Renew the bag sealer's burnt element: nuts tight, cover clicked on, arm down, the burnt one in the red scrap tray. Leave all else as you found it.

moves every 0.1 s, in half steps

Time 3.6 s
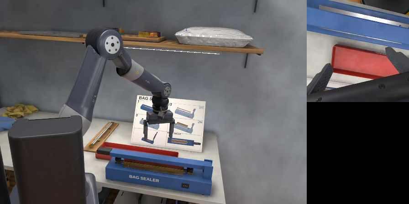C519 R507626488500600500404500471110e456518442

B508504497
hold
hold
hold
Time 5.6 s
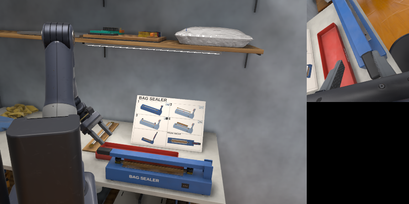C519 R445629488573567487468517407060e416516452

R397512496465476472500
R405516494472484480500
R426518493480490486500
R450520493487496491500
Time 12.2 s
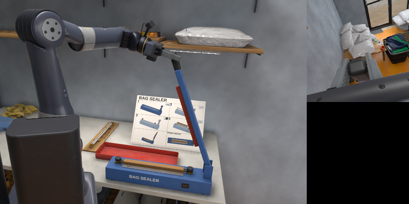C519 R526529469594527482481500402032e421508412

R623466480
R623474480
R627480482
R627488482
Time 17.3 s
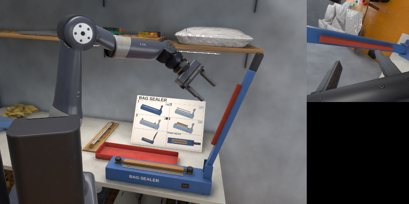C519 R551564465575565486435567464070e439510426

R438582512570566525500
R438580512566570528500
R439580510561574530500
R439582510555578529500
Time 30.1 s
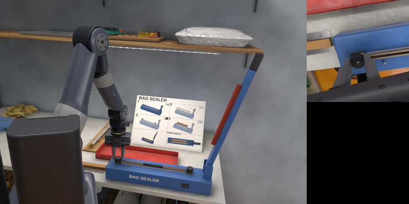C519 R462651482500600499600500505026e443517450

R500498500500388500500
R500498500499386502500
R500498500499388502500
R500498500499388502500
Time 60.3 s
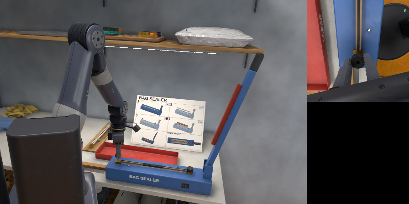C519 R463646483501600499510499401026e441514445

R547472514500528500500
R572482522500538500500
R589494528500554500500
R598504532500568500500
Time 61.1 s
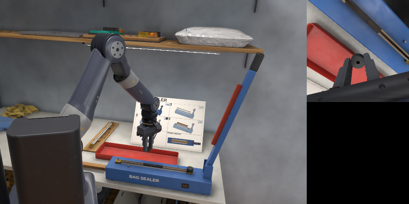C519 R498644494500600499424499434026e459524453

R579518525501600498500
R577518524501600498500
R579520525501600498500
R581524526501600498500
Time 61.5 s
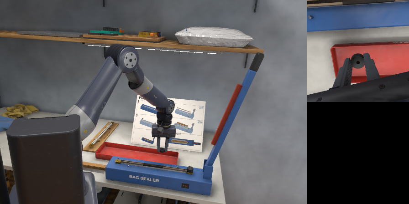C519 R516649500500600499400500505026e470533458

R584528528501598498500
R588532530499594497500
R589538528501584498500
R587542527501572498500
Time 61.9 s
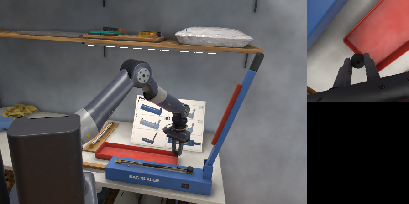C519 R535656506500600499427501568026e482548463

R581546526501560498500
R569548523501546498500
R546546516501532498500
R523538507501520498500
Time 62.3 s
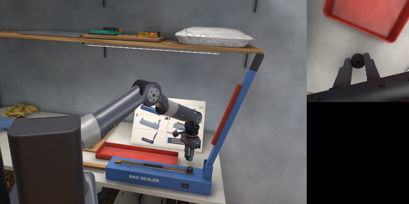C519 R550667511500600499456501590026e491566467

R508528502501510498500
R500520500
hold
hold
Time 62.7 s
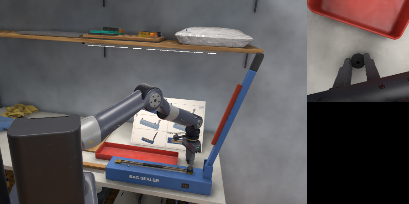C519 R551671511501600499461501592026e492570468

R498500499500500500518
hold
hold
hold
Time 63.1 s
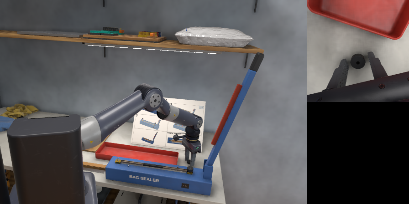C519 R551672511501600499461501592044e492570468

hold
R498488499
R499476497500502500500
R498464490500512500500
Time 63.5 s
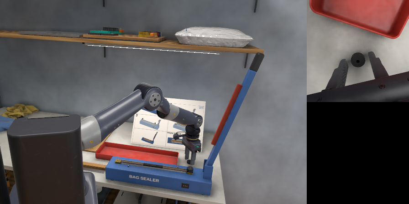C519 R551669511500600499461501592044e492569467

R495458482500528500500
R492454467500548500500
R490452457500564500500
R490454453500580500500
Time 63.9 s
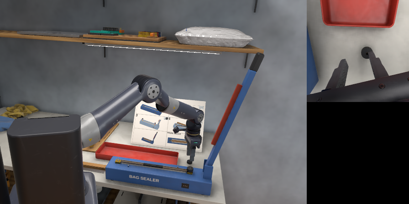C519 R550660505500600499494501600044e490558463

R491460451500592500500
R490466453500598500500
R490470457500600500500
R491472460498600499500
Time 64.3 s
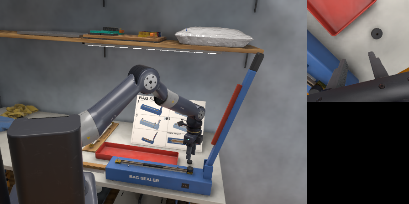C519 R548652495500600500562500578044e487549456

R490472462498600499500
R490474462500600500500
R492474458501600498500
R492474458500600500500
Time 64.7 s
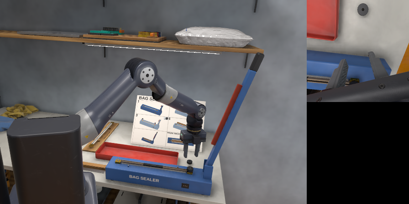C519 R547647486501600500599500514044e485541451

R492472454500600500500
R490474448498592499500
R487474445498582499500
R488478447500568500500
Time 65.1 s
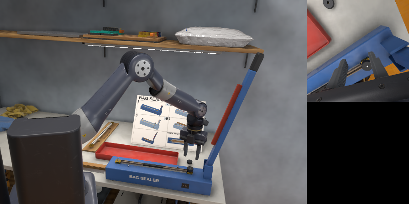C519 R545641475500600499584499446044e482535444

R489484450500554500500
R491496464500536500500
R494504479500520500500
R497506492500510500500
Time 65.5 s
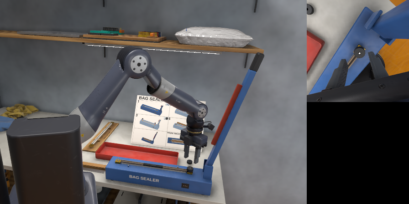C519 R543640467500600500565500424044e480531440

R498502499
hold
hold
R498506499498498499494
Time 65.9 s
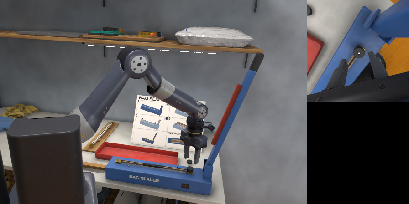C519 R543640467500600500564500423044e480532440

R498516499
R499528497500500500500
R499536497
R499532497
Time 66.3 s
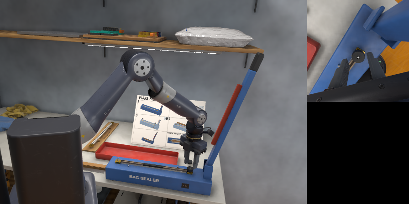C519 R543647467500600499564499423038e482534441

R498526499
R498520499
R498516499
R498508499
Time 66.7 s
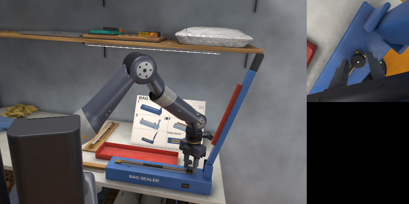C519 R543651466500600499564499423038e484536442

hold
hold
R499498502500500500462
hold
R498500499
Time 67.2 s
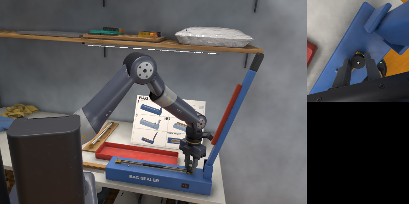C519 R543651466500600499564499423027e485537442

hold
R498500499500474500500
R497500501500430500500
R498500499500398500500
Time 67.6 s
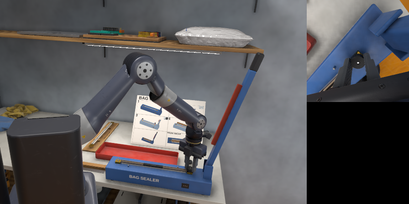C519 R543651466501600499581499441026e485536442

R498500499499388502500
R498500499499388502500
R498500499499388502500
R498500499499388502500
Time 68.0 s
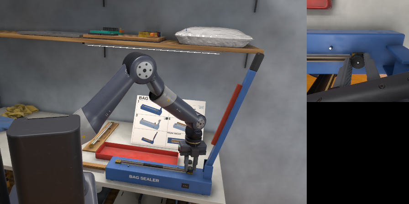C519 R543651467501600499598499522026e484536442

R500500500499388502500
R500500500499386502500
R500500500499386502500
R502500501499388502500
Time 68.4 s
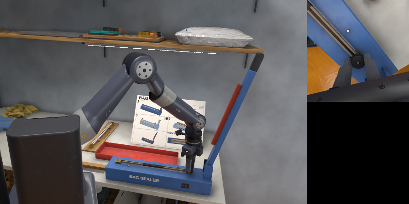C519 R543651466501600500547500588026e484536442

R502500501499390502500
R502500501500388500500
R502500501500386500500
R502500501500388500500
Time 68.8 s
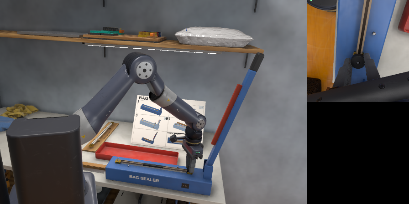C519 R543651466500600499465501594026e484536442

R503500504500388500500
R503500504500388500500
R501500503502386501500
R500500504502388501500
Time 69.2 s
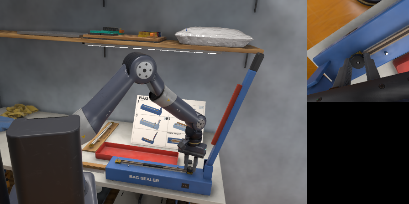C519 R543651466501600499406501535026e484536442

R500500504502388501500
R500500504499388502500
R500500504499386502500
R498500504501388503500
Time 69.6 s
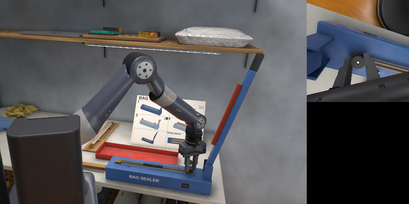C519 R543651466501600499412500452026e484536442

R498500504501388503500
R498500504499414502500
R498500504500458500500
hold
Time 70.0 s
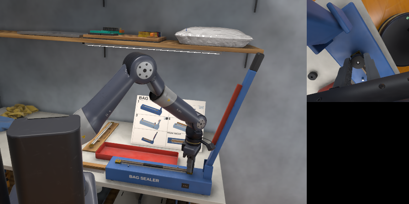C519 R543651466501600499455500411026e484536442

hold
R497500501500500500500
hold
hold
hold
R498498499500500500500
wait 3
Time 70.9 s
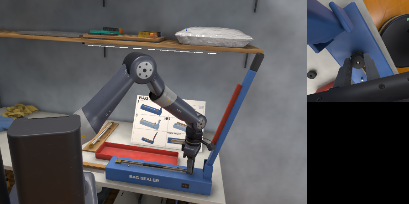C519 R543651466501600500457500410026e484536442

R497498501500500500510
R497498501500500500509
hold
hold
hold
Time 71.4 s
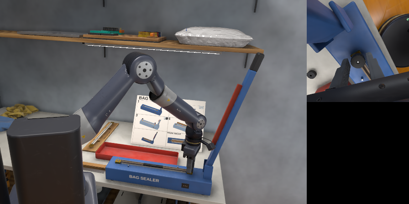C519 R543651466501600500457500410035e484536442

R498500499500532500500
R499500502500578500500
R499500502500606500500
R497500501500612500500
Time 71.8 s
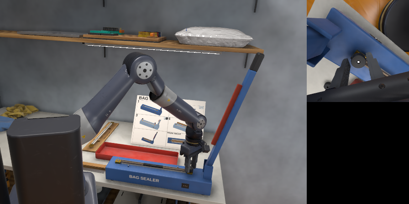C519 R543651466501600500419500441035e485536442

R497498501500612500500
R498498499500610500500
R498498499500612500500
R498500499500614500500
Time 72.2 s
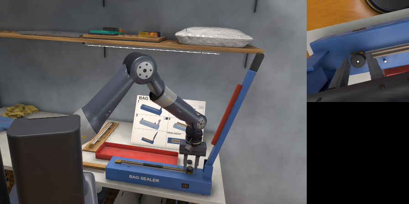C519 R543651466500600500402500522035e485536442

R500500500498612499500
R500498500498610499500
R497498501501612498500
R497498501501614498500
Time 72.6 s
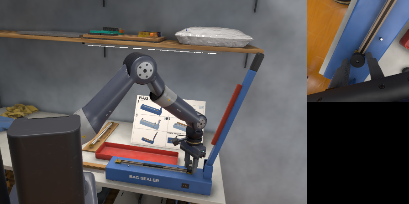C519 R543651466500600499453501588035e485536442

R498500499500612500500
R498500499500612500500
R498498499501612498500
R498498499501612498500
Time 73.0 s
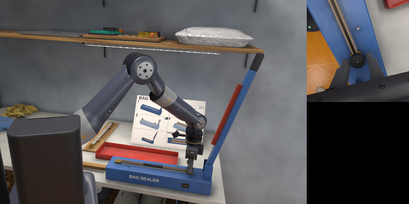C519 R543651466500600500536500593035e485536442

R498498499500612500500
R500500500500612500500
R499500502498610499500
R497498501498612499500
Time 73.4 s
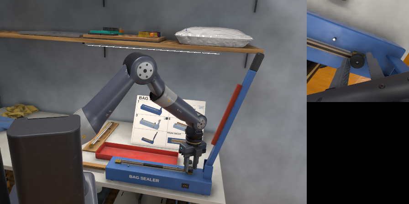C519 R543651466500600499594500535035e485537442

R498498499501612498500
R498498499501612498500
R498498499501612498500
R500500500500612500500
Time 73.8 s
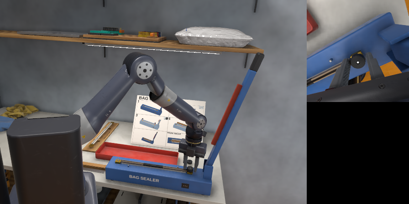C519 R543651466500600500588499452035e484536442

R498500499500582500500
R498500499498536499500
R497498501
R499498502500500500500
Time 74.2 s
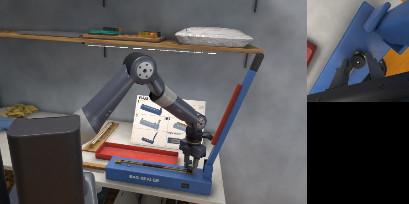C519 R543651466500600499564499423035e485537442

R498498499500500500465
hold
hold
hold
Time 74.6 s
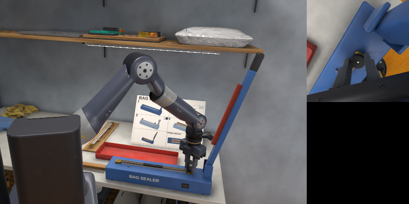C519 R543651466500600499564499423026e485536442

hold
R497498501500470500500
R497498501500424500500
R497498501502396501500
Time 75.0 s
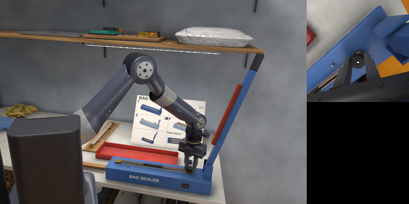C519 R543651466501600499588499452026e484536442

R500498500502390501500
R500498500499388502500
R500498500499386502500
R500498500501388503500
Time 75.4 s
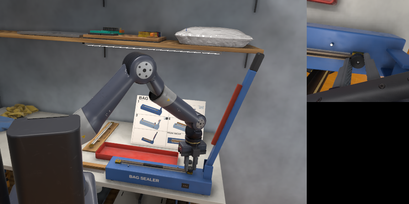C519 R543651466501600499594499534026e484536442

R500498500501388503500
R500498500499388502500
R500498500499388502500
R500498500499386502500
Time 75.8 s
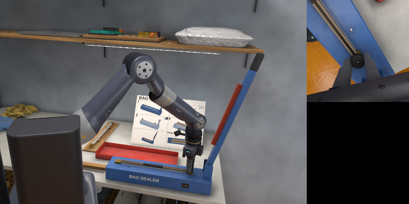C519 R543651466501600500536500593026e484536442

R502498501499386502500
R502498501500388500500
R502498501500388500500
R501498503500388500500
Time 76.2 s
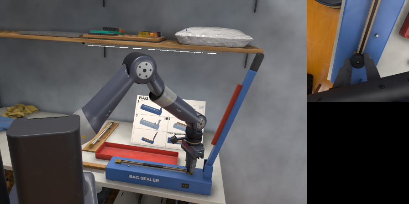C519 R543651466500600499453501588026e484536442

R501498503500388500500
R501498503500386500500
R501498503500386500500
R501498503500388500500
